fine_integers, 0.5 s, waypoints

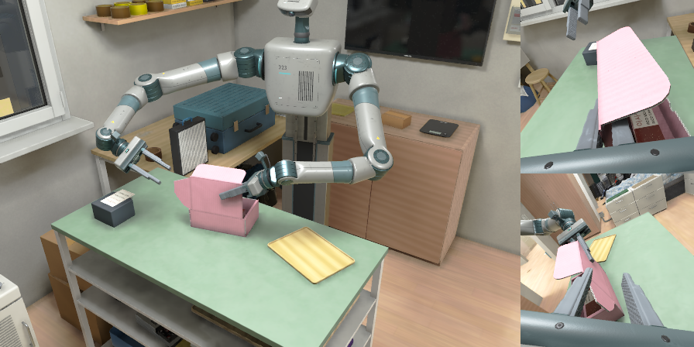R 661 -351 237, 9 92 -38, 77 -31 -56, 51. L 613 -135 163, 4 -88 -47, -100 1 -9, 11. Base. Camera 1900 463 1000, -83 -30 -47, -33 94 -2
66122,-35141,23672,-18524,-8087,-6621,5099,61287,-13454,16259,15330,-16256,10118,1140,0,0,0

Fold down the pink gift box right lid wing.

63475,-33936,18675,-16877,-14999,-11054,5099,61288,-13424,16230,15289,-16234,10175,32,-2,-2,-1
